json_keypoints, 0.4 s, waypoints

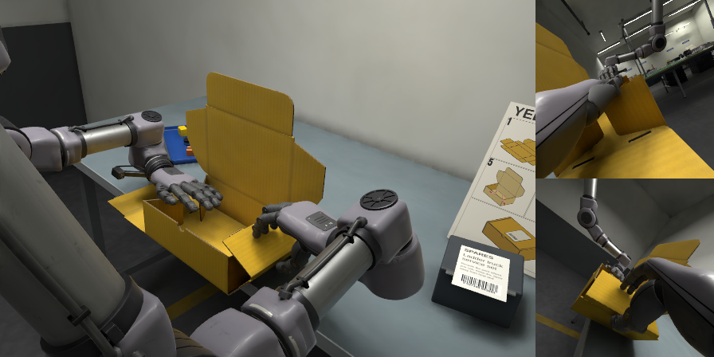R 456 -161 884, 5 62 -78, 6 78 62, 50, tips 15 14 125, 23 79 125, 5 79 126, -14 79 122, -35 80 110. L 445 79 812, -23 -59 -77, -2 80 -60, 27, tips 50 -105 74, 30 -142 99, 5 -153 102, -20 -144 98, -45 -123 83. Base. Camera 21 -539 1317, 66 59 -47, 68 -73 4
{"right": {"points": [449.9, -235.3, 978.2, 453.7, -188.3, 862.5, 458.2, -133.7, 905.9], "thumb": [15.3, 14.1, 124.8], "index": [23.4, 79.0, 125.4], "middle": [5.0, 79.2, 125.6], "ring": [-13.6, 79.0, 121.6], "little": [-34.9, 79.9, 109.5]}, "left": {"points": [472.6, 150.0, 904.6, 444.6, 98.0, 797.5, 445.6, 60.3, 825.9], "thumb": [49.7, -105.2, 73.8], "index": [30.1, -141.9, 99.0], "middle": [5.0, -153.0, 102.3], "ring": [-20.1, -144.2, 97.8], "little": [-44.5, -122.9, 83.1]}, "base": [0.0, 0.0, 0.000]}

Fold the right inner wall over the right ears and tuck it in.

{"right": {"points": [440.9, -219.8, 958.1, 450.1, -155.7, 851.0, 457.0, -108.5, 903.1], "thumb": [15.2, 13.4, 124.8], "index": [23.3, 80.4, 125.4], "middle": [5.0, 80.2, 125.6], "ring": [-13.5, 80.7, 121.6], "little": [-35.1, 80.8, 109.5]}, "left": {"points": [469.9, 151.8, 894.2, 437.6, 99.3, 788.5, 440.2, 61.0, 817.8], "thumb": [51.8, -104.6, 74.5], "index": [30.1, -143.0, 96.9], "middle": [5.0, -153.1, 102.1], "ring": [-20.1, -144.3, 97.6], "little": [-43.5, -120.8, 87.4]}}
